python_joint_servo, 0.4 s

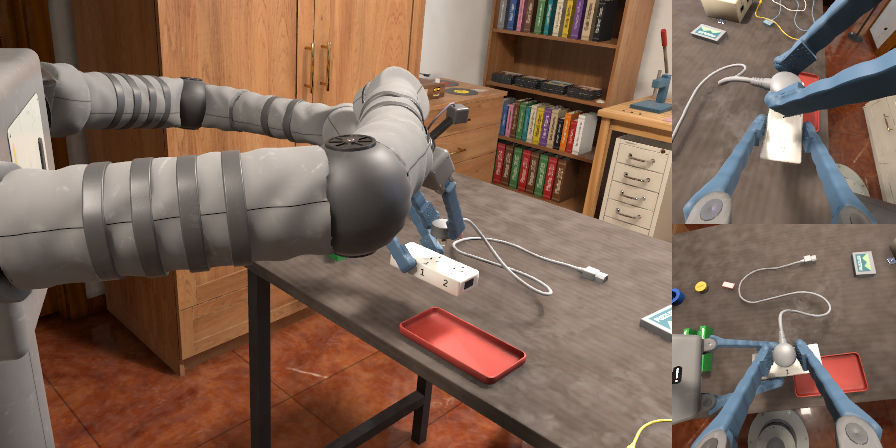R joints 95 11 -91 82 -132 76 -154, 666 91 164, 50 28 -82, 48 -88 0, 34. L joints 74 48 -78 94 -100 54 -35, 644 117 95, 36 -63 -69, -87 -49 0, 54. Camera 258 -767 558, 24 89 -40, 97 -25 4
right.servo_j([1.653, 0.198, -1.597, 1.438, -2.300, 1.335, -2.683])
right.gripper.move(0.034)
left.servo_j([1.293, 0.831, -1.366, 1.649, -1.739, 0.935, -0.614])
left.gripper.move(0.054)

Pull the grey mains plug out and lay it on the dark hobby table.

right.servo_j([1.586, 0.157, -1.627, 1.219, -2.314, 1.260, -2.690])
right.gripper.move(0.000)
left.servo_j([1.256, 0.784, -1.389, 1.680, -1.813, 0.879, -0.527])
left.gripper.move(0.044)
